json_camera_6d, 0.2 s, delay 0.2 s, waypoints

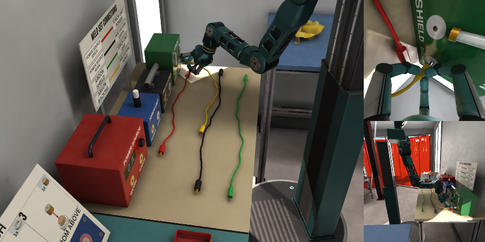R 20 -266 1758, -60 16 78, -31 -95 -5, 12, tips 0 -17 136, 8 4 134, -15 9 136. Base. Camera 943, -5 -78 -62
{"arm": {"position": [0.020, -0.266, 1.758], "rotation": [-0.734, 0.275, -0.621, -0.313, -0.949, -0.051], "gripper": 0.012, "thumb": [0.000, -0.017, 0.136], "index": [0.008, 0.004, 0.134], "middle": [-0.015, 0.009, 0.136]}, "base": [0.000, 0.000, 0.000]}

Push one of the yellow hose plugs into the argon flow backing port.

{"arm": {"position": [0.011, -0.268, 1.762], "rotation": [-0.733, 0.275, -0.622, -0.312, -0.949, -0.052], "gripper": 0.000, "thumb": [0.000, -0.012, 0.133], "index": [0.007, 0.005, 0.134], "middle": [-0.009, 0.005, 0.132]}, "base": [0.000, 0.000, 0.000]}
